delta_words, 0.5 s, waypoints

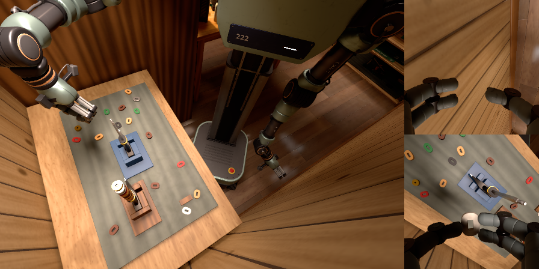R -313 498 321, 11 99 2, 96 -10 -28, 18, tips 0 -20 129, 12 16 131, -12 16 131. L 519 993 330, 64 69 -34, -14 54 83, 33, tips 0 26 130, 12 -24 131, -12 -24 131. Base. Camera 1547, 8 87 49, 100 -9 0

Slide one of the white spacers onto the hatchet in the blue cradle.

R right 79 up 18 near 18 tipnear 7 ccw 40 tipright 1 close 15t500505498i500495497m500495498 L right 0 close 1t500500500i500500500m500500500 B500500500
